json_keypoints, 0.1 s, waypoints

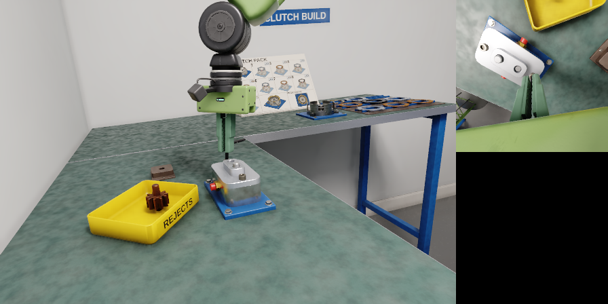R 958 -27 75, 7 8 -99, 93 -36 4, 5. Base. Camera 886 571 260, 11 -95 -29, -99 -9 -8
{"arm": {"points": [949.4, -37.0, 193.9, 946.7, -22.6, 74.1, 970.1, -31.5, 75.1]}, "base": [0.0, 0.0, 0.000]}

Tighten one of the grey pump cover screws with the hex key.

{"arm": {"points": [958.2, -24.4, 191.7, 951.4, -20.2, 71.5, 967.7, -31.9, 71.8]}, "base": [-0.1, 0.1, 0.000]}
